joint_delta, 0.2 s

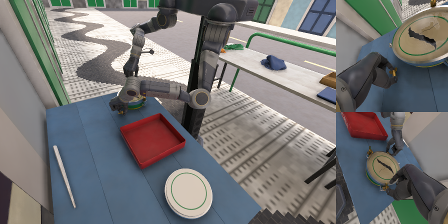R joints 67 65 -110 127 39 -58 33, 370 -114 104, 0 0 -100, 80 60 0, 6, tips 15 31 124, 15 62 125, 7 43 74, -10 40 66, -22 39 60. L joints 32 41 -65 77 58 -65 -37, 520 57 25, 0 1 -100, -43 90 1, 6, tips 15 -32 124, 16 -62 125, 6 -44 63, -10 -42 56, -22 -42 51. Torso joints 650. Base. Camera 690 717 577, -46 -62 -64, -84 54 7

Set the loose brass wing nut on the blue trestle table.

R501500500500500500500501t499500500i500501500m500500500r500500500l500500500 L464557525395629454296494t502483494i502516494m500500500r500498499l500500500 B500500500
